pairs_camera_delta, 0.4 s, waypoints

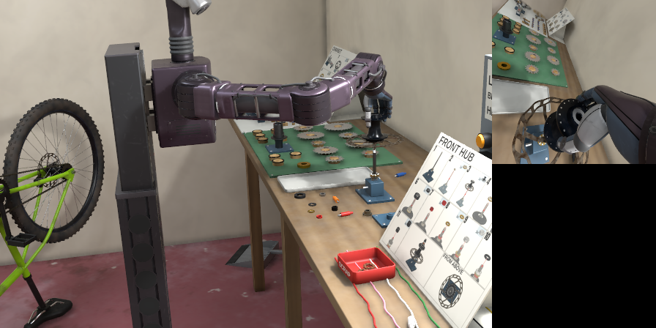R 354 -121 1779, 1 93 36, 51 -31 80, 59, tips 12 7 104, 17 82 105, 3 74 105, -10 73 102, -23 75 92. Base. Camera 673, -6 -95 -30

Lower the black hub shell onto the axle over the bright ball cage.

position x=+1 y=+16 z=+3 rotation rx=+1.9 ry=-0.4 rz=+0.9 grip=-14 thumb thumb_x=+0 thumb_y=+12 thumb_z=-1 index index_x=-1 index_y=-7 index_z=+1 middle middle_x=+1 middle_y=-3 middle_z=+0 ring ring_x=-1 ring_y=+0 ring_z=+0 little little_x=+0 little_y=+0 little_z=+0 | base forward=+0 left=+0 turn_left=+0.0
